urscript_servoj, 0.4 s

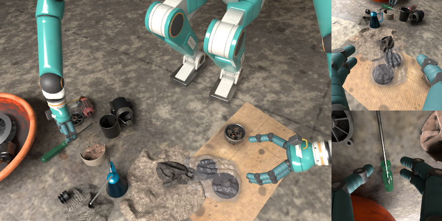R joints 77 51 -67 60 57 -37 -37, 597 -307 54, 22 3 -98, 25 96 9, 46, tips 0 -32 146, 12 31 146, -12 31 146. L joints 28 30 28 79 95 -85 -16, 423 329 207, 30 -83 -47, -94 -34 -1, 106, tips 0 62 145, 12 -61 147, -12 -61 147. Torso joints 19. Camera 828 325 846, -51 -36 -78, -54 84 -4
servoj([1.3371, 0.8937, -1.1631, 1.0397, 0.9878, -0.6403, -0.6402]) # right
rq_move(162) # right
set_thumb([0.000, -0.032, 0.146]) # right
set_index([0.012, 0.031, 0.146]) # right
set_middle([-0.012, 0.031, 0.146]) # right
servoj([0.4915, 0.5309, 0.4863, 1.3851, 1.6622, -1.4790, -0.2756]) # left
rq_move(41) # left
set_thumb([0.000, 0.062, 0.145]) # left
set_index([0.012, -0.061, 0.147]) # left
set_middle([-0.012, -0.061, 0.147]) # left
set_torso([0.019])

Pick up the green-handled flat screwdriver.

servoj([1.4187, 0.8041, -1.1635, 0.8375, 1.0234, -0.6524, -0.7478]) # right
rq_move(161) # right
rq_move(40) # left
set_index([0.012, -0.061, 0.146]) # left
